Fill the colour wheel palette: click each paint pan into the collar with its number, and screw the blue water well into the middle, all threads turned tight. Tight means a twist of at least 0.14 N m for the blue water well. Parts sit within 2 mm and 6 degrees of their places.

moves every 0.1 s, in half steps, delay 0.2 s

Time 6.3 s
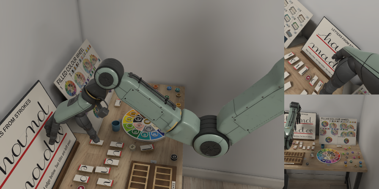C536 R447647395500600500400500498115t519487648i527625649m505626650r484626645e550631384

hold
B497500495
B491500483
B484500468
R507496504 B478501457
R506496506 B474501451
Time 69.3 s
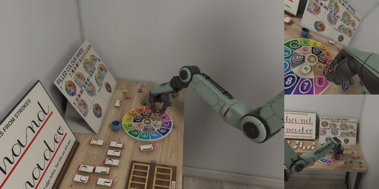C536 R522693490500600500418500557009t519536648i521576650m508554576r486552567e598639406

R500504500t503517495i503484495r500500501
R500508500t504531488i505471488m500500501r500499502
R500510500t507545478i509458478
R499514498i509458478r499500500
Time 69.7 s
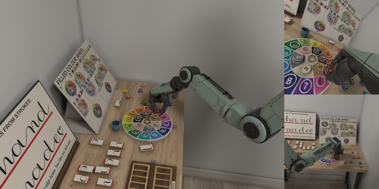C536 R522693490500600500418500557009t519537648i521576650m508554576r486552568e598639406

R499518498t506545478i509457478m500500499r500501499
R499524498
R500530500m500501499
R500538500
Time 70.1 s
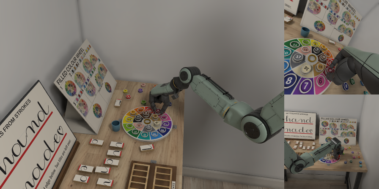C536 R522694490499600500418499557007t520538648i521575649m508553577r486551568e598639406

R497544500
R497546500
R500536500
R500522500
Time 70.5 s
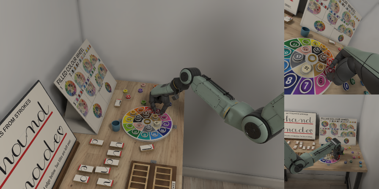C536 R522694490498600501418498557008t519537648i521574649m508554576r486552568e598639406

R500508500
R500494500
R500492500
hold
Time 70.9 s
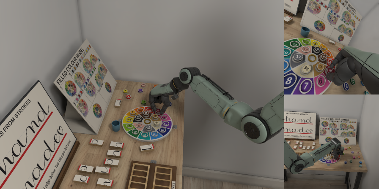C536 R522694490499600500418499557008t519537648i521574649m508554576r486552568e598640406

hold
R500496500t503524492i504477492
R500498500t500499500i500499500
R500500500i500501500
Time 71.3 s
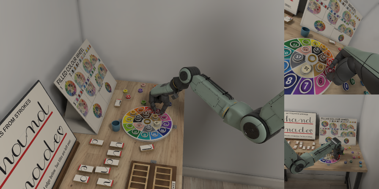C536 R522694490499600500418500557008t519537648i521574649m508554576r486552568e598640406

hold
R502498499t500501499i500500499
R500494500t500500499i500501500
R500476500500508500500t500496500i499504500m500500501r500500501
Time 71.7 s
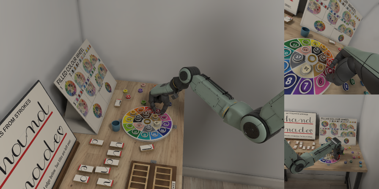C536 R522694490499600500418500557012t519534648i521577650m508554576r486552568e598639406

R500454507500516500500t501492500i499508500m500501504r500498505
R500446540502522499500t501494500i499507500m500498508r500499506
R499450576500528497500t500497500i499503500m500496507r500499506
R497472604499534498500i500500501m500499507r500499506
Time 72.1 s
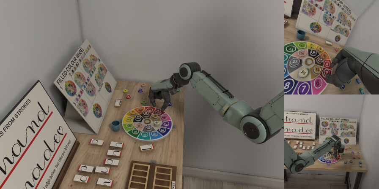C536 R522687492499600500423500563020t519529648i520582649m508555578r486550571e597639405

R500492617500536500500t500501501m500500506r500498505
R500502614500534500500m500502504
R500502604503532500500m500500503r500499502
R500514584503524500500r500500501
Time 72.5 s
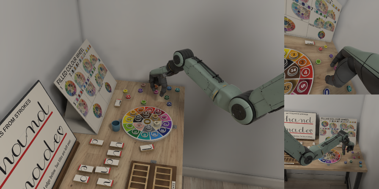C536 R522682515500600499441501581021t519528649i520584650m508552587r486549578e590632419

R501534559503512500500m500500501
R501550542503506500500
R499552528
R500548513
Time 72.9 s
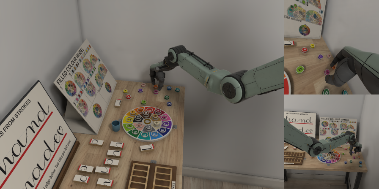C536 R522687532500600499454501589021t520529649i520584650m508552589r486548580e584620433

R501540502
R500524497
hold
R500502500
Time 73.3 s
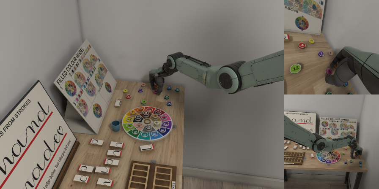C536 R522696535500600499454500589021t520529649i520584650m508552589r486548580e581614438

hold
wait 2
R502500499t500504500i500496500
R503500498t500507500i501492500
Rt500510500i501489500
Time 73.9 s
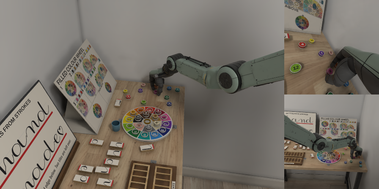C536 R522696535500600500454500589021t520529649i520584650m508552589r486548580e581614439

Rt500505500i501493500
Rt500501499i500498499
R500496500t501505498i501494498m500500499r500500499
R500480500500504500500t501510497i502489497m500500496r500500496
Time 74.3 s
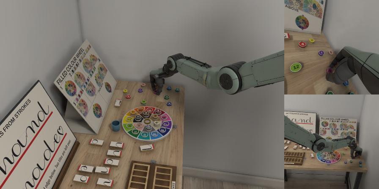C536 R522696534500600500454500589011t520535649i521577651m508552589r486548580e582615438

R502460496500508500500t501514496i502487496
R501450482500512500500m500500496r500500496
R502448466500514500500t501513497m500500496r500500497
R505454456499514498500m500500496r500500497
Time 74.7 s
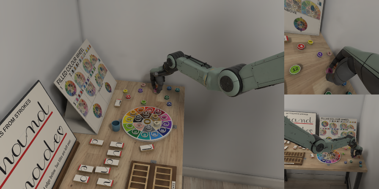C536 R522692534500600500457500590010t520535648i521575650m508553586r486548576e582617436

R506470438499514498500m500500496r500501497
R508486417499516498500
R511496400499520498500m500500496r500501497
R512500392500522500500
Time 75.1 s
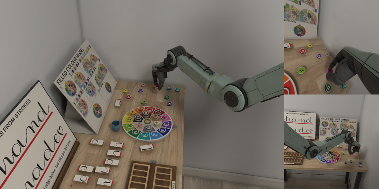C536 R524682525500600500467499594009t520536648i521575650m508553582r486549573e585626425

R511502384499522498500m500500497r500501497
R512502382499522498500m500501498
R512510392497520500500
R512524409497516500500m500501499r500501499
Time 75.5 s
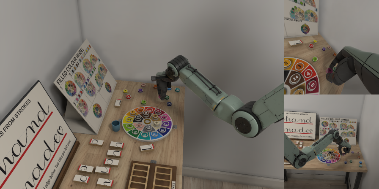C536 R526682501500600501483499598009t520536648i521575650m508553578r486550569e591637407

R506534438
R501538472499502498500
R500534493
R500520500497500500500
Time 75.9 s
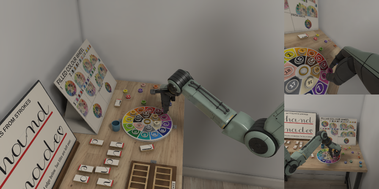C536 R529686482500600501494499600010t520536649i521575650m508554576r486551568e598643394

R500508500
R500502500
hold
hold
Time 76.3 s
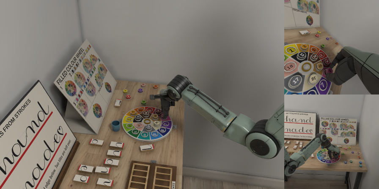C536 R529690481500600500494500600010t520536649i521575650m508554576r486551568e598643393

R498504501
R498508501
R499510498
R499510498
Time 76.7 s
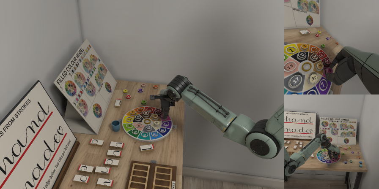C536 R529691481500600500494500600010t520536649i521575650m508554576r486551568e598643393

R502508499
R500506500
R500506500
hold
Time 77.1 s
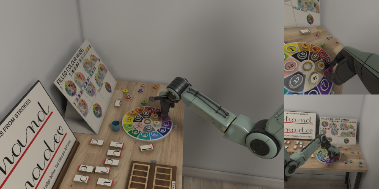C536 R528693481500600500494500600010t519536648i521575650m508554576r486551568e598643393

hold
R500508500t504524492i504477492m500499501r500500501
R502512499t506539484i507463483m500499502
R500512500t507545478i508456477m500500501
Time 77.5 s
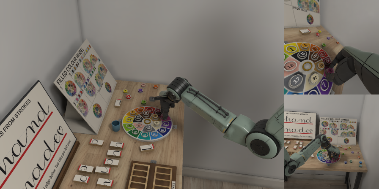C536 R528693481500600500494500600010t519536648i521575650m508554576r486551568e598643393

R500512500t506541481i507460480m500501499r500500499
R502516499t508545478i509456477
R502522499
R502528499
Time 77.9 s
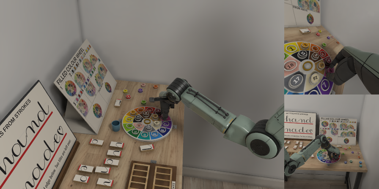C536 R528694481500600500494500600008t519538648i521575650m508554577r486551568e598643393

R502534499t506544478i509456476
R502542499
R502544499
R502534499
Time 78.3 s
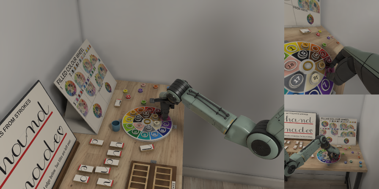C536 R528694481499600501494499600008t518537648i521574649m508554576r486551567e598643393

R503520498
R503506498
R503494498
R503492498499500498500
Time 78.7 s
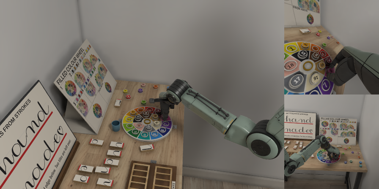C536 R528694481499600501494499600008t518537647i521574649m508554576r486551567e598643393

hold
R502492499
hold
Rt505535486i506466484
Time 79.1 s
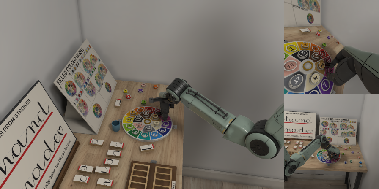C536 R528694481500600500495500600008t518537648i522574649m508554576r486551567e598643393

R502494499t502512497i502488497
R502498499t500500499i500501500
Rt500500499
Rt500500499
R503498500t500499500i500500499
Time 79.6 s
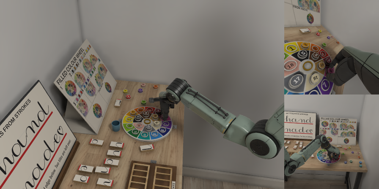C536 R528694481500600500494500600011t518535648i522576650m508554576r486551567e598643393

R503492500500498500500t500497500i500501499
R503474500500490500500t501492501i499506500m500499504r500499503
R503456508500480500500t501493501i498509500m500500507r500498507
R511448534500470500500t501496501i498506501m500500507r500497508
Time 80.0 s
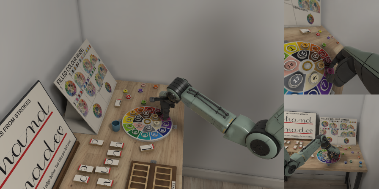C536 R529691481500600500491500600016t518532647i521579649m508554577r486551568e598643393

R522450566500460500500t501500501i499501501m500500507r500498508
R528472589500456500500m500500503
R533496598500456500500m499500503r500500503
R530530585500466500500m499500502r500500502
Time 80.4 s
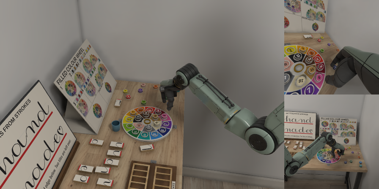C536 R532682491500600500468500595022t519528649i520585650m508553585r486548577e599642397

R522558563501482502500
R513566535501494502500m500500502
R504554512m500500502
R500536500
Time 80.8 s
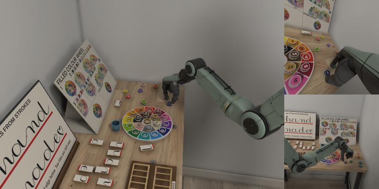C536 R537690508500600500449500586021t519528649i520584651m508553587r486548580e599639409

R499516498m500499502
R499506498
hold
hold
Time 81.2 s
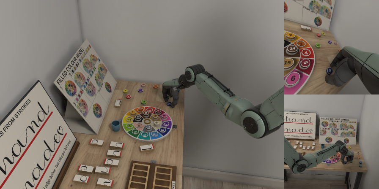C536 R538696508500600500449500586021t519528649i520584651m508552589r486548580e599638410

hold
Rt500503500i500495500
Rt500507500i501493500
R500498500t500510500i501493500
Rt500505500i501493500
Ri500496500
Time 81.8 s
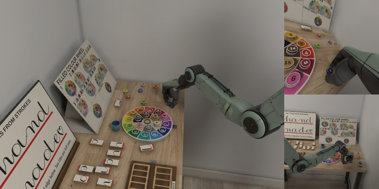C536 R538696508500600500449500586014t519533649i520579651m508552590r486548580e599638409

Rt501503498i501493498m500500499r500500499
Rt501510497i501490497m500500497r500500497
Rt501514496i502487496m500499496r500500496
Rm500500496
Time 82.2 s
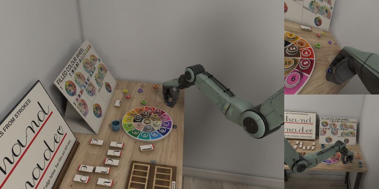C536 R538696508500600500449500586011t519534649i521576651m508552590r486548580e599638409

Rt501514496i502487496m500500496r500500496
Rm500500496
Rm500500496r500500497
R502492499t502513497m500500496r500501497
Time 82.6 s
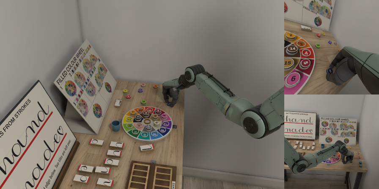C536 R538696508500600500449500586009t519535648i521575650m508552585r486548575e599638409

R500470497
R498448487500496500500m500500496r500501497
R488436457499490498500
R480440423499480498500m500501497r500501498
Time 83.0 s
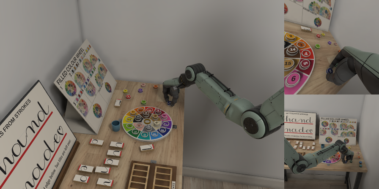C536 R538693508500600500449500586009t519535648i521575650m508552580r486549571e599639409

R473464396500462500500
R468490377500448500500
R467502372497444500500m500501499r500502499
R468506377497446500500
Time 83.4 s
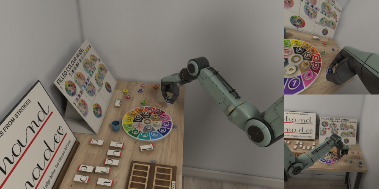C536 R534682493500600501435499576009t519535648i521575650m508553577r486550569e602642401

R469514388497454500500
R475524409497466500500
R486536448498482501500
R496542481
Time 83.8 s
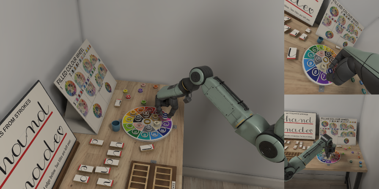C536 R526684464501600501410500543010t519535648i521575650m508554576r486552568e608645388

R499528498
R500512500
R500504500
hold
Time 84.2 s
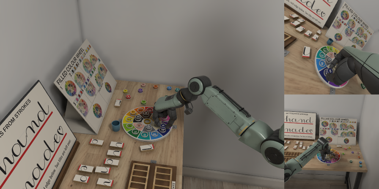C536 R525690460500600501408500539010t519535648i521575650m508554576r486552568e609646386

R500500500
hold
hold
R498504501
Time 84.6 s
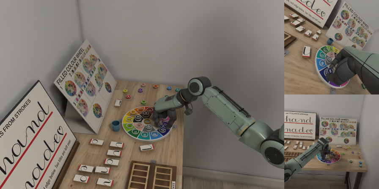C536 R525690460500600501408500539010t519535648i521575650m508554576r486552568e609646386

R498508501
R498510501
R500508500
R500506500
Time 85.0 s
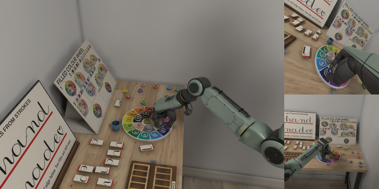C536 R525692460500600501408500539010t519535648i521575650m508554576r486552568e609646386

R500506500
hold
hold
hold
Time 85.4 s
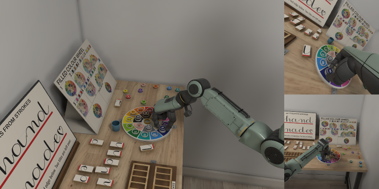C536 R525693460500600501408500539010t520535649i521575650m508554576r486552568e609646386

R500504500t503518495i503483495m500500501
R500506500t504533488i505470487m500500502r500499501
R500510500t507547478i509457477
R500514497i506456476m500499500
R500516497t511546478i502457476m500500499r500500499
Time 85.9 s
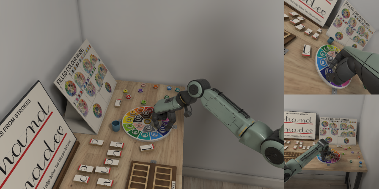C536 R525693460500600501408500539009t520536648i524574650m508554577r486552568e609646386

R501522502499500498500r500501499
R501530502t514546478i508458477
R501534502t510544480m500500499
R501542502t509543481i507460479
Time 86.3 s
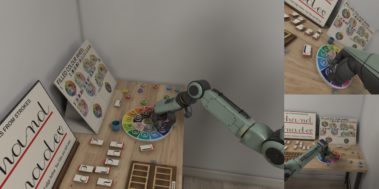C536 R525694459500600501408499539008t515537648i522573650m508554577r486551568e609646386

R501544502
R504534502
R504520502t511547479i508459478
R504506502
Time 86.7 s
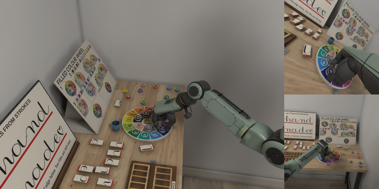C536 R524694460499600501408499539008t514535648i522572649m508554576r486552567e609646386

R504494502
R504492502
R502492503t510545479i508459478
Rt510543481i507461480
